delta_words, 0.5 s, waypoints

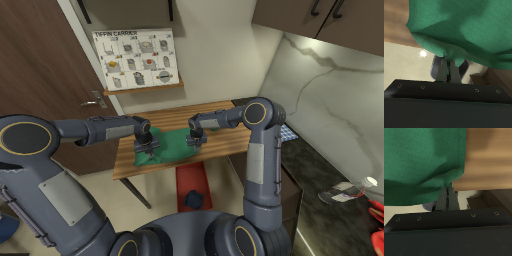R 26 652 452, 1 100 -3, 97 0 26, 3. L -218 595 378, 0 100 0, 94 0 34, 5. Base. Head -7 46. Camera 723, 0 72 70, 100 0 0

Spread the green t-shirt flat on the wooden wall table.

R left 7 down 3 away 25 tipnear 9 tipright 2 close 3 L left 14 down 7 away 52 tipnear 8 cw 9 tipright 2 open 2 B500500500
